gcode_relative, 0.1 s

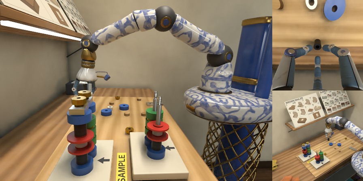R 675 -155 69, 10 -4 -99, 73 68 5, 34, tips 0 -25 147, 22 12 147, -22 13 147. Base. Camera 713 600 300, -35 -91 -25, -94 35 4

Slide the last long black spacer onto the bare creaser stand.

G91 G1 X0.2 Y0.7 Z-0.2 A0.1 B0.2 C0.0 S34.6
